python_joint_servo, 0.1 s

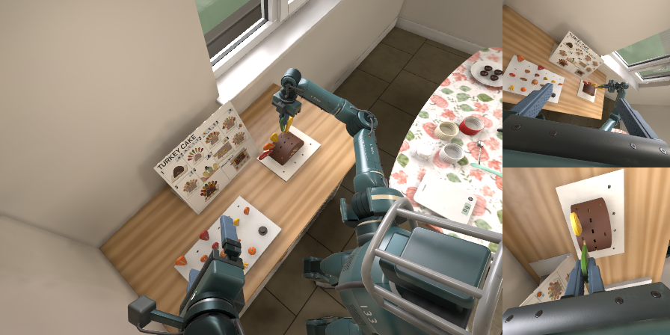R joints 124 99 -102 77 -91 107 -70, 302 -643 208, 12 13 -98, -76 66 0, 8. L joints 130 8 -55 44 -68 95 -144, 449 -23 651, 22 -74 -63, -51 -64 57, 110. Torso joints 377. Base. Camera 338 65 1114, 9 -47 -88, -100 -4 -8
right.servo_j([2.171, 1.732, -1.776, 1.342, -1.584, 1.867, -1.214])
right.gripper.move(0.008)
left.servo_j([2.261, 0.138, -0.956, 0.766, -1.180, 1.665, -2.516])
left.gripper.move(0.110)
torso.move(0.377)
base.move(0.000, 0.000, 0.000)

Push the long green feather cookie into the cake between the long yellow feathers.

right.servo_j([2.162, 1.730, -1.786, 1.337, -1.578, 1.849, -1.217])
right.gripper.move(0.006)
